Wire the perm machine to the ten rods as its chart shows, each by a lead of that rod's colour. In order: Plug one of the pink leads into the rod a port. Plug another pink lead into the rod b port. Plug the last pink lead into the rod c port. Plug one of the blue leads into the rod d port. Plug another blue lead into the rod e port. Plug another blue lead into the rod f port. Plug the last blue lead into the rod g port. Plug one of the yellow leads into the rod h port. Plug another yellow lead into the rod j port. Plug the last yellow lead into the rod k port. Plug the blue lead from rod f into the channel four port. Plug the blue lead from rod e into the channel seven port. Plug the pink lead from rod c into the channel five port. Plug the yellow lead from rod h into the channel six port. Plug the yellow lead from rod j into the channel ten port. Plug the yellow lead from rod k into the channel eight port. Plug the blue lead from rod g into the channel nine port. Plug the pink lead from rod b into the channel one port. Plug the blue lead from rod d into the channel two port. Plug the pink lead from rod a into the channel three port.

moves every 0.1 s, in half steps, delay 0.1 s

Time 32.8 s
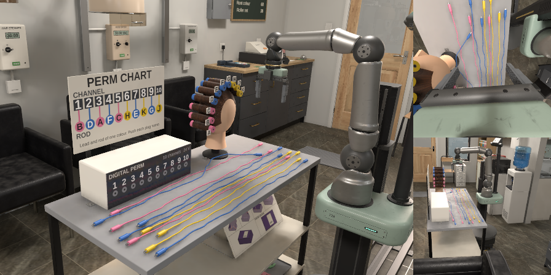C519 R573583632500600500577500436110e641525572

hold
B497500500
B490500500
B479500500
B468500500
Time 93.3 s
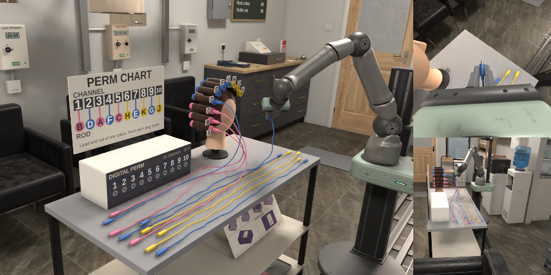C519 R575606652490571570599500515011e658524638

R432444427500466500500
R433446431500468500500
R434444426500466502500
R434444426500466502500
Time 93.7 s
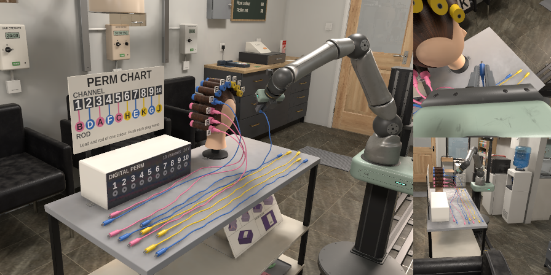C519 R560593636472571565592500539011e655526635

R434446426500466500500
R432446427500466500500
R430446435498464502500
R425458465498464502500
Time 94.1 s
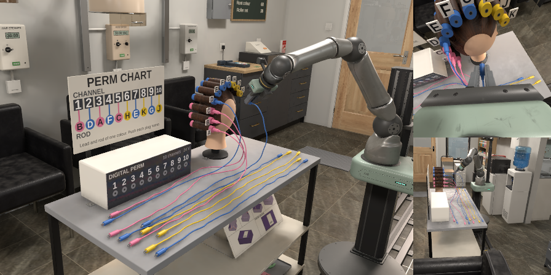C519 R545581620457571555579500562011e650530631

R426472493500466502500
R438486515500474502500e478514522
R457494524500482500500
R479500518
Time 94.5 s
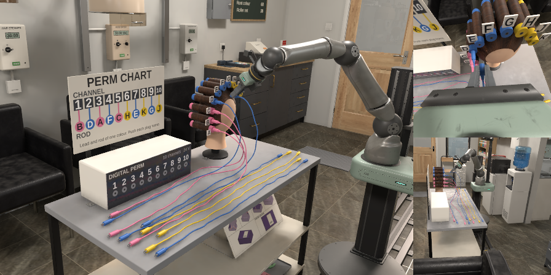C519 R532577621447571546565500576011e645533635

hold
R500500500500500502500
hold
hold
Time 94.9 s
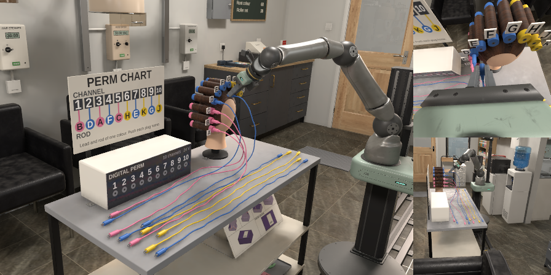C519 R531577622445571545564500577011e645533635

hold
R490500510
R477502518
R474502523
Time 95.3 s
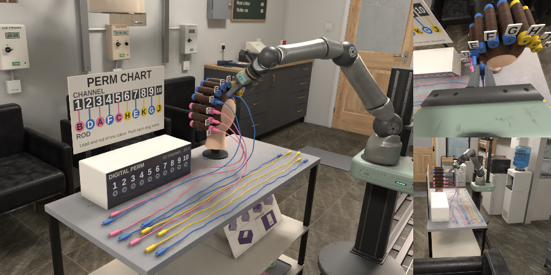C519 R529577624446571545564500577011e643535635

R475500521
R481500518
R486502513
R488500510
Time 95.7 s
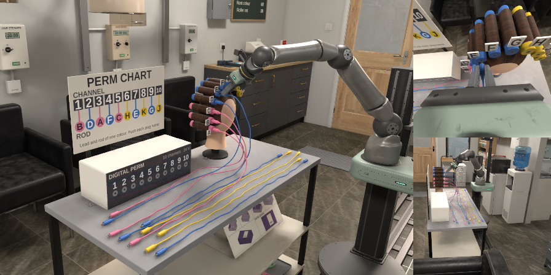C519 R525577628446571545564500577011e640537636

R488500510
R484500513
R482500515
hold
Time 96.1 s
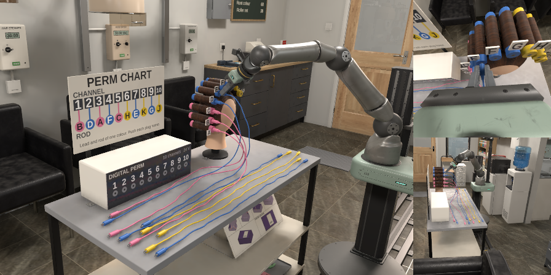C519 R523577629447572545564500577011e638539636

hold
R496500503
R502500498
R504498497
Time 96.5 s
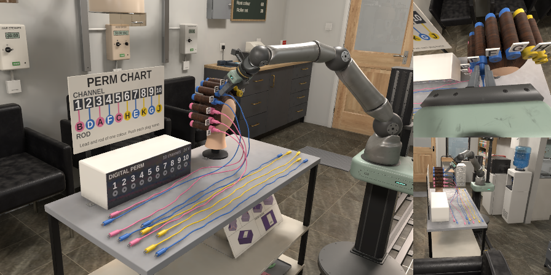C519 R523578629446571545564500577011e639538636

hold
hold
R504498499500500500511
hold
hold
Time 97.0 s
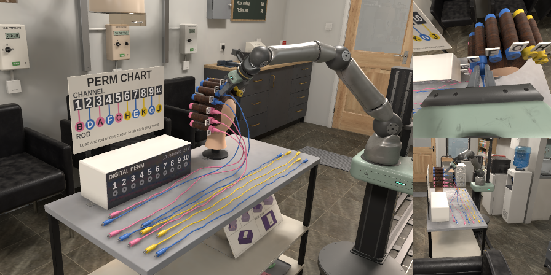C519 R523577629445571545564500577022e639538636

R500500498
R507492493
R518478485
R536464484500504500500
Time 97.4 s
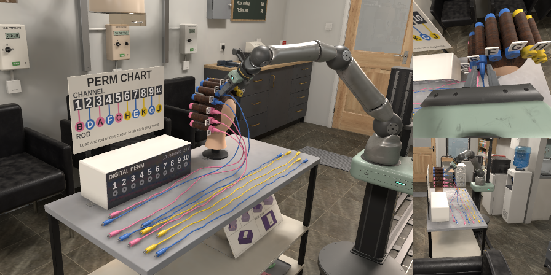C519 R524576628445571545564500577022e641537636

R557458488500514498500
R569470502500524498500
R570498518500532500500
R562526530500536500500e519486503
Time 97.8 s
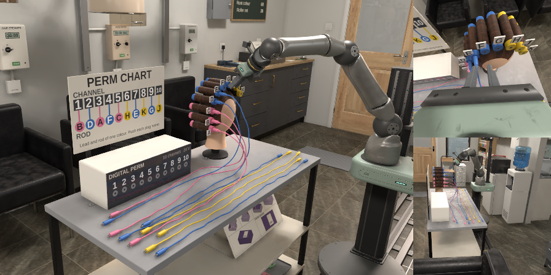C519 R537569627452571551573500568022e648531634

R554544527500538500500
R549556522500540498500
R545566514500540498500
R543570515500538500500
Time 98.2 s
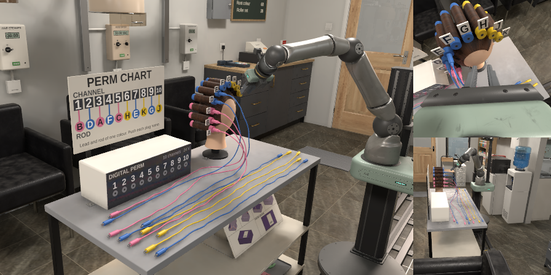C519 R549579632469571563590500544022e648531633

R543570515500538500500
R543570515500538498500
R541572515500538498500
R543570515500538500500
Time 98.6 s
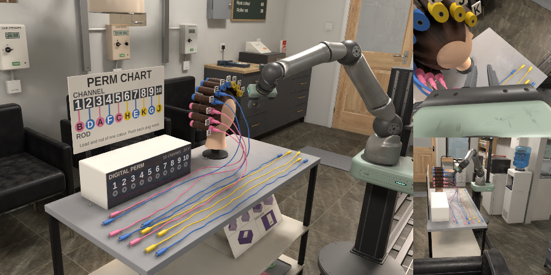C519 R558595635488571569599500517022e645534632

R543570513500538500500e474520503
R541570513500538498500e473522507
R541570515500538498500e474524505
R543568513500538500500e476522504
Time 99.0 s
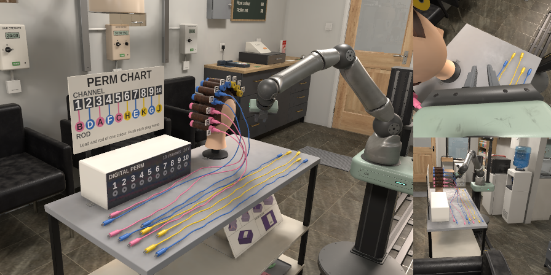C519 R568611638509571570599500487022e639538632

R543568513500538500500
R543570513500538498500
R543570513500538498500
R541568513500536500500
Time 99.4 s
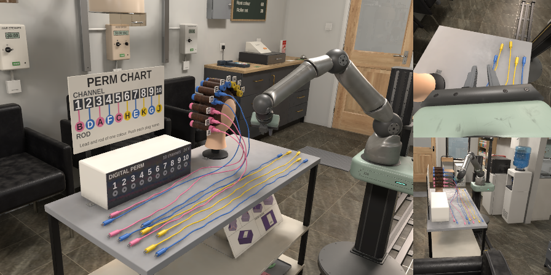C519 R578626641529571565591500459022e634543634

R539564513498536500500
R534554510498530500500
R523540506500522500500
R515526503500514500500
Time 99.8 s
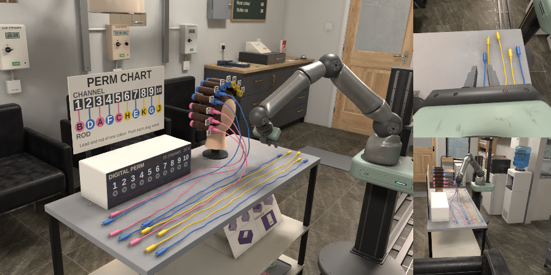C519 R585639644544571556579500438022e630547636

hold
hold
hold
hold
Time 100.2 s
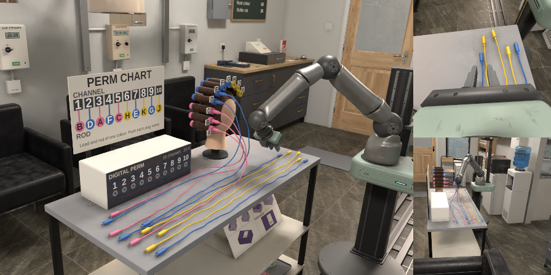C519 R587642644546571554576500435022e630548636

R508504513500500500478
R519508527
R530512543500498500500e515484526
R536514553
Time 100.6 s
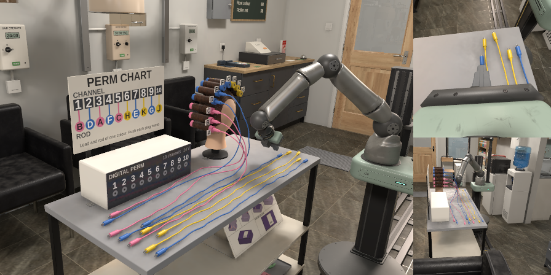C519 R591643650546571554576500435000e632546639

R539516558
R538516556500498500500
R532518545
R522518531
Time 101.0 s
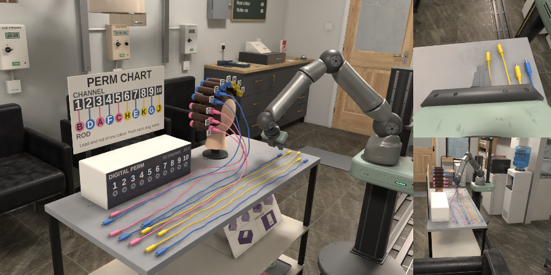C519 R599647662545571554577500436000e635542644

R511520516
R506522509
R500520502
R500518500
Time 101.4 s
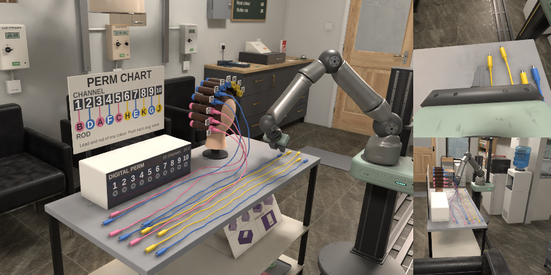C519 R600652664545571554577500436000e634544645

hold
hold
R505500495
R509500492500500500520
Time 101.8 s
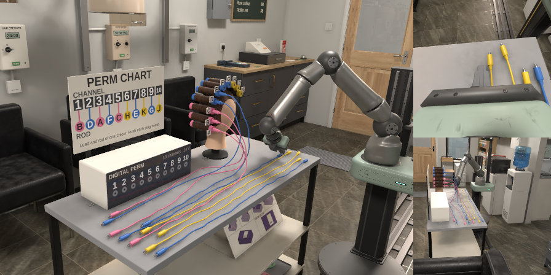C519 R601653664545571554577500436000e634544645

R507500495
hold
hold
R498500498
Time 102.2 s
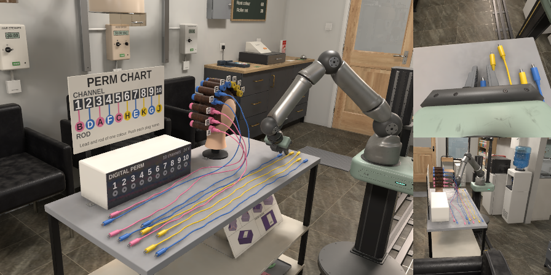C519 R602653663545571554577500436020e634544644

R492500489
R484500480
R479500475
R479500475
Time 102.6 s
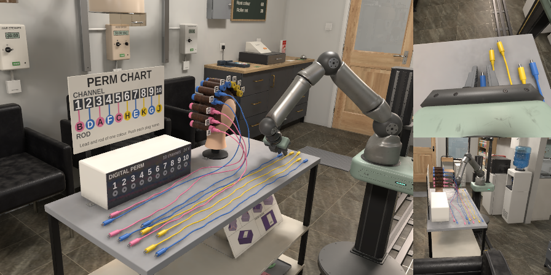C519 R599653659545571554577500436020e632545642

R482500477e489512498
R484500480
R490502490
hold
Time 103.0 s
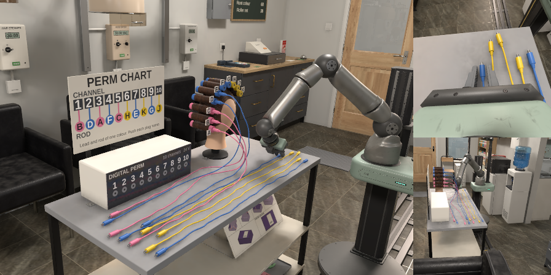C519 R595653655545571554577500436020e630548642

hold
R502498500500500500480
hold
R500500500
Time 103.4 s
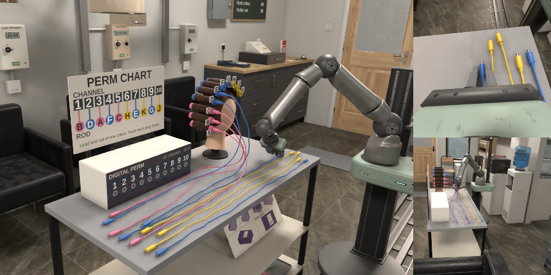C519 R595653655545571554577500436012e631547642

hold
hold
hold
R500480500500492500500
R498458500500484500500
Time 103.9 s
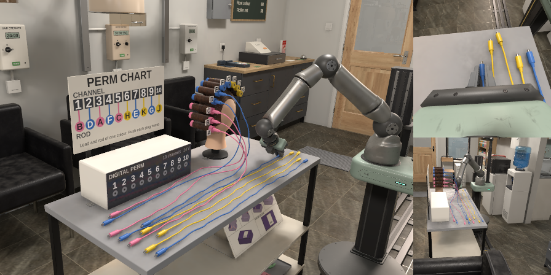C519 R595651655544571555579500438011e632546641

R498434500500474500500
R496416501500468500500
R491408495500464500500
R482410491500462500500
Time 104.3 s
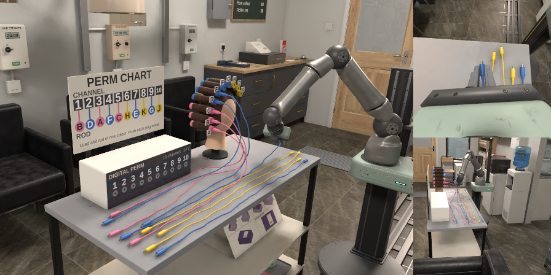C519 R594634655529571564591500458011e643535639

R473414482502462500500
R463418474502464500500
R451426466500464500500e528480495
R444432461500462500500
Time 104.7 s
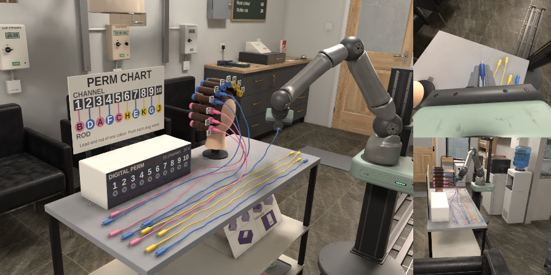C519 R586616649510571570599500485011e652528637

R440432460500462500500
R437432456500462500500
R437434456500462500500
R437436454500462502500
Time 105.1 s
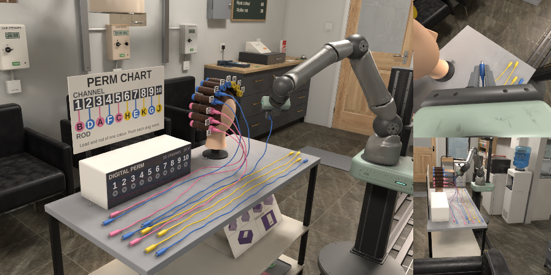C519 R573601640490571570599499515011e655526635

R437434454500462502500
R439434456500462500500
R437434456500462500500
R437436456500462502500
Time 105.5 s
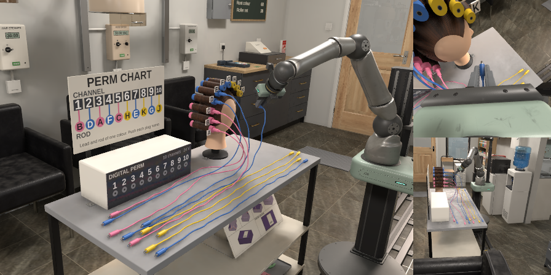C519 R559586630471571564591499542011e655526633

R438438460500460502500e493506505
R436442469500460502500e490506510
R434458493500464502500
R437476513500466500500
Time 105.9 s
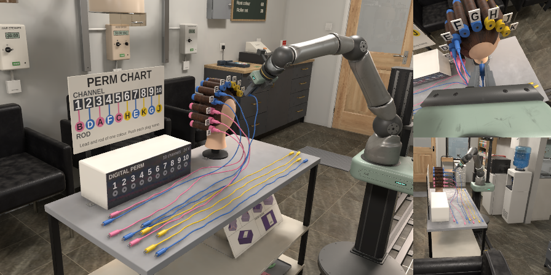C519 R544574624453571553575500567011e652528635

R448490525498474500500
R464496525498482502500
R482500513500490502500
R495500505
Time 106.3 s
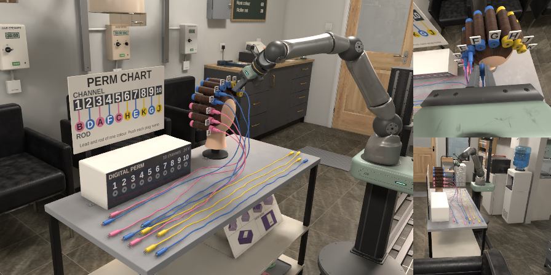C519 R536573628446571545564500577011e651529638

hold
hold
hold
R486500513
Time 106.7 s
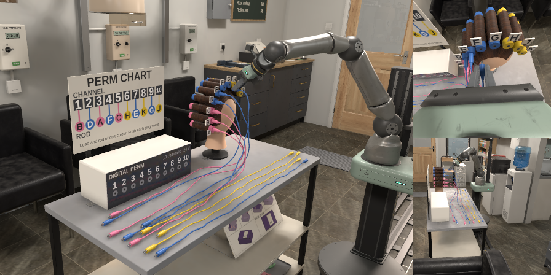C519 R536573628445571545564500577011e651529638

R472500525
R468502528
R475500521
R480500516
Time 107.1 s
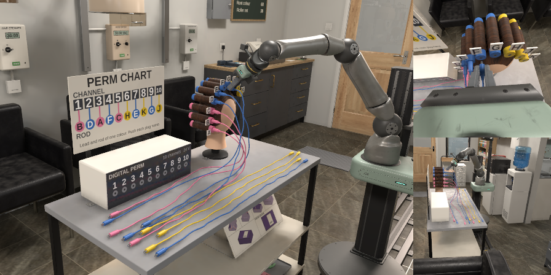C519 R530573633446571545564500577011e646532639

R484500513
R484500515500500500500
R481500518
hold
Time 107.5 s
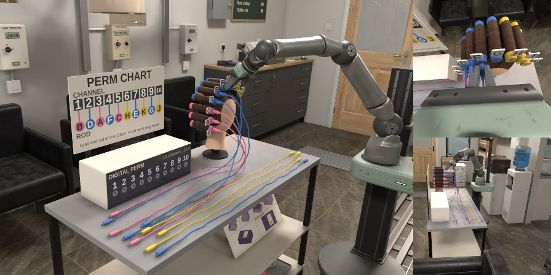C519 R528573635446572544564500577011e644534640

hold
R497500505
R502500500
R504500499
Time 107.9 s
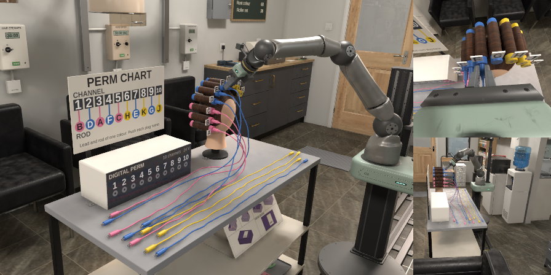C519 R528573635446571544564500577011e645533640

R504500499
hold
hold
R504500499500502498511
hold
